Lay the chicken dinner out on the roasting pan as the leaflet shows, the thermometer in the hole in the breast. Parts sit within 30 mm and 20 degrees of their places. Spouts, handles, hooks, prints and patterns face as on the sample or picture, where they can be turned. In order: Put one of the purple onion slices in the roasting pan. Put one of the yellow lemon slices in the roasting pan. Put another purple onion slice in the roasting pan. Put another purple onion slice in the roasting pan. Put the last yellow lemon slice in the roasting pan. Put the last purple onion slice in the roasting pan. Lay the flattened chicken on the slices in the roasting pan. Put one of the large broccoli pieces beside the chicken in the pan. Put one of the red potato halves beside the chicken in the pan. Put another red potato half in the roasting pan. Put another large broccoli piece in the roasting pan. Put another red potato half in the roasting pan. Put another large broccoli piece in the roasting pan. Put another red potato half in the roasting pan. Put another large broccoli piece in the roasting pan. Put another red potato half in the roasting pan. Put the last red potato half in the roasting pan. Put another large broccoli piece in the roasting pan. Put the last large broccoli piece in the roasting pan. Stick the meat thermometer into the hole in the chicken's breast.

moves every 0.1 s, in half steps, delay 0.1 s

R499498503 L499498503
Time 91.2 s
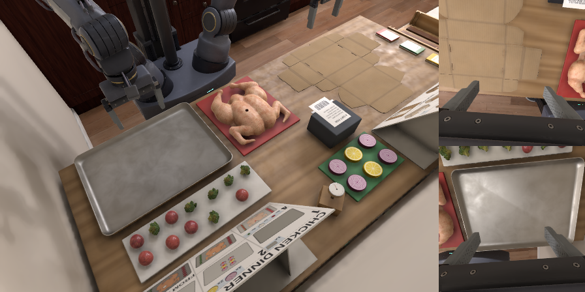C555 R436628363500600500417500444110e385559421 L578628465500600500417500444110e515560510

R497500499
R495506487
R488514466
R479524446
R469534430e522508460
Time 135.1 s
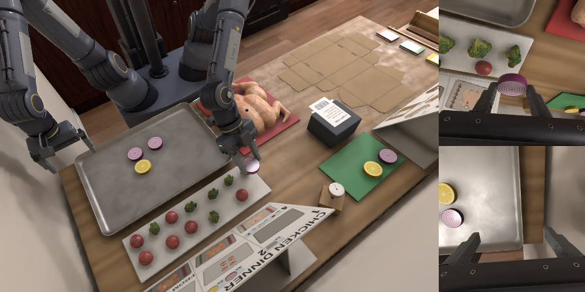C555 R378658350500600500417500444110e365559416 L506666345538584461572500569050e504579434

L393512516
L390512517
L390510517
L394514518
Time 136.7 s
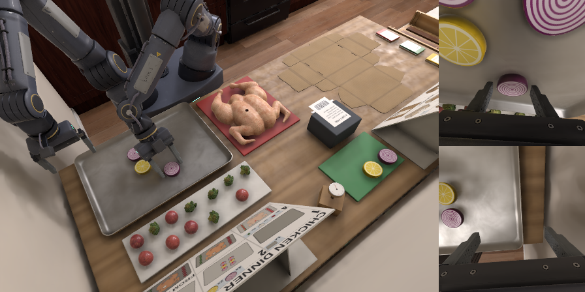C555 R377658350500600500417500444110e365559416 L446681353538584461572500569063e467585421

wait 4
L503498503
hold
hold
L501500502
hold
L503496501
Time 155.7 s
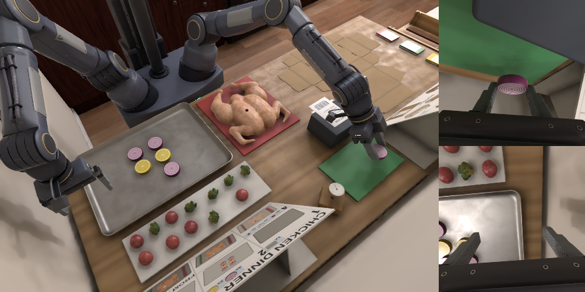C555 R401653316500600500417500444110e378568386 L603670355552577462559500580050e536601443

L390494494500502500500
L385494491500504500500
L387496493
L386498495501504502500
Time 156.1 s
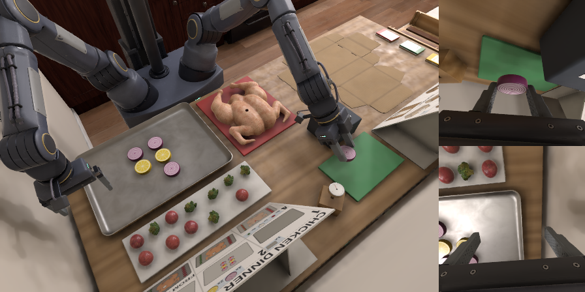C555 R401653316500600500417500444110e378568386 L579668353551576460561500579050e525588443

L388498495
L389498492500504500500
L390496494
L386496495500504500500
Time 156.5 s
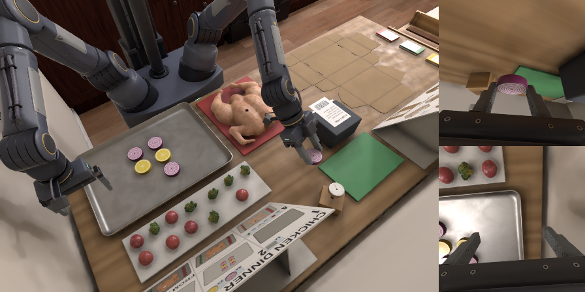C555 R401653316500600500417500444110e378568386 L554668351550576459563500577050e514580440

L385496493
L387498493503502501500
L387498493503504501500
L388498495500504500500
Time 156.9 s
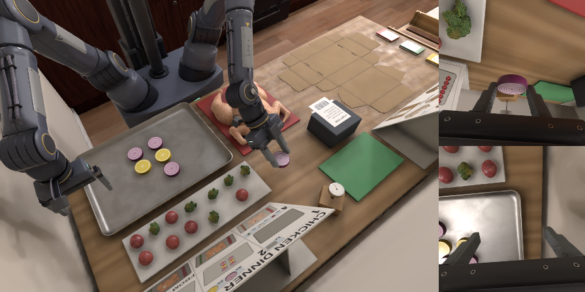C555 R401653316500600500417500444110e378568386 L530667349549576458565500576050e503576437

L388496495498504501500
L390496494500504500500
L388498495500504500500
L390498494
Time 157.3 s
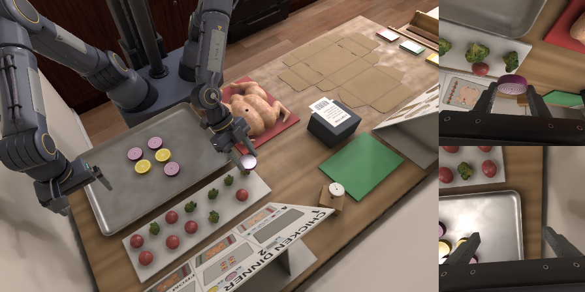C555 R401653316500600500417500444110e378568386 L505667348548576457567500574050e492575434

L387496493501504502500
L390496494
L386498495500504500500e449516475
L390498494
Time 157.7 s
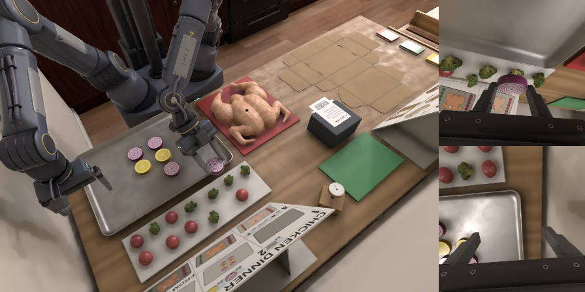C555 R401653316500600500417500444110e378568386 L480667345546577456569500572050e480576430

L387498493500504500500
L388500495
L392506495498504501500
L392518495
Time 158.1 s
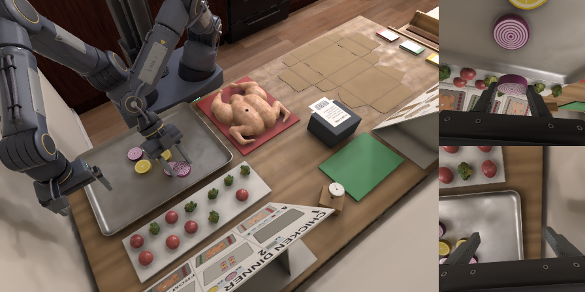C555 R400653316500600500417500444110e378568386 L456667344546577455571499571050e467581425

L399532495
L423548497500502500500
L449556499
L475544500
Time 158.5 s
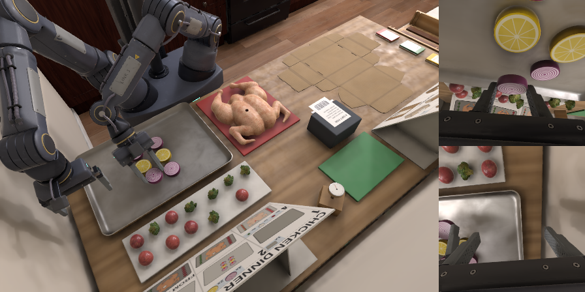C555 R400653316500600500417500444110e378568386 L434674342545577454572499570050e453590420

L492524501500500500513
L501510502
hold
hold
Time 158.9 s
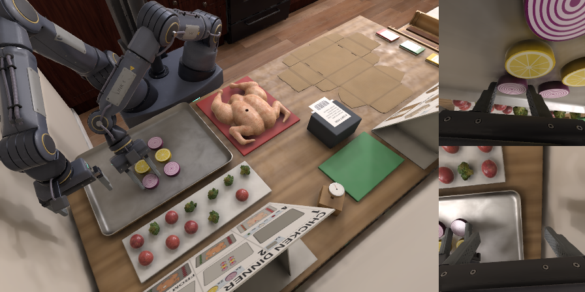C555 R401653316500600500417500444110e378567386 L431681342545577454572499569050e449594418

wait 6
L501498504
hold
hold
hold
R501498502500500500497 L508486506
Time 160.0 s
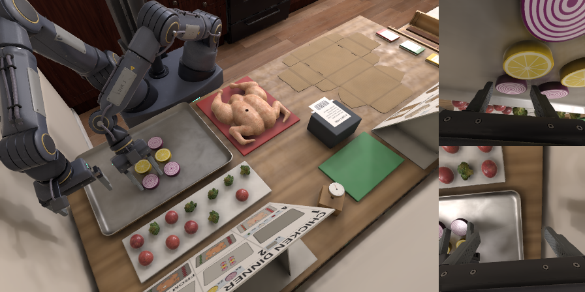C555 R401653316500600500417500444110e378568386 L431681342545577454572499569063e449594418

R502498506 L519472512
R513500512 L543464527501498502500
R531500521498498501497 L568462542501494502500
R556504540500492500497 L586468553504486505500
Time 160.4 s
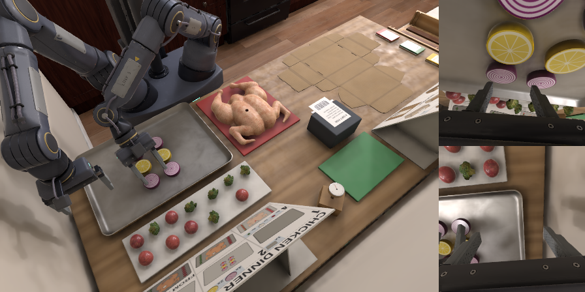C555 R402653317500600500417500444105e378567386 L437675346545577455571500570063e453589421

R578506553500484500497 L593476559507480508537
R586508559500474500497 L596484562508472510500
R587508561500468500500 L592488563510468511500
R587508561500464500500 L591490561511466513500
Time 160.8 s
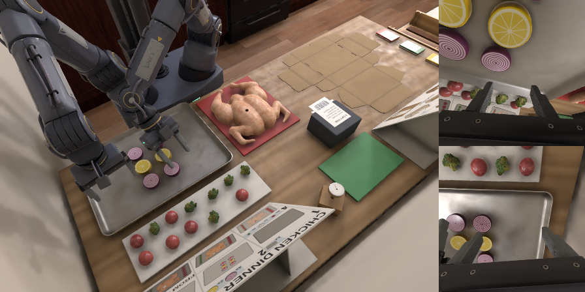C555 R419655328500600500427500432101e380566389 L457671358546582466558500581063e467578428

R584508558500462500500 L589490560509466514500
R586508559499460498500 L591488561507466514500
R586508559499462498500 L591488561507466514500
R584508560500462500500 L591490561505466515500
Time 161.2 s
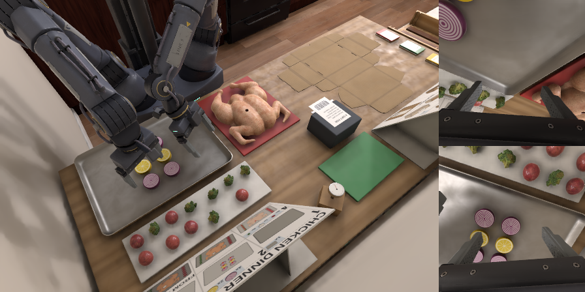C555 R438657340500600500449500414101e385565389 L477669371543588483536500593100e481572435

R584508558500462500500 L589490560505468515500
R586508559500462500500 L591490559504466518500
R586508559502462499500 L589490560504466518500
R581508556502462499500 L586488557501468516500
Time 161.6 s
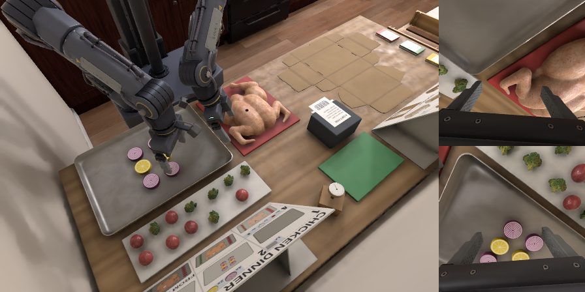C555 R456659353500600500475500403101e393566387 L497667384534594496512500599100e495567446

R581508556500462500500 L587488556501466515500
R581508556499464498500 L586490557501468515500
R584508558499462498500 L586488557499468515500
R584508558500462500500 L587488554497466516500
